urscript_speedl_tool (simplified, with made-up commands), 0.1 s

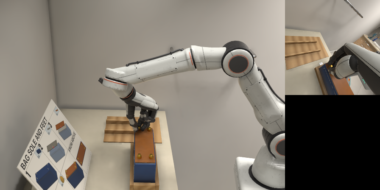R 10 723 1156, -1 100 1, 77 0 64, 6, tips 20 53 176, 34 81 178, 8 79 177, -13 57 84, -30 58 76. Base. Camera 862, 2 45 89, 100 -4 0

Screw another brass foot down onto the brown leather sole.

speedl(in_tool([-0.001, 0.007, -0.007, -0.02, 0.01, -1.59]), a=5)
rq_move(242)
set_thumb([-0.006, -0.011, 0.002])
set_index([0.000, 0.000, 0.000])
set_middle([0.000, 0.000, 0.000])
set_ring([0.000, 0.000, 0.000])
set_little([0.000, 0.000, 0.000])
set_base([0.000, 0.000, 0.00])
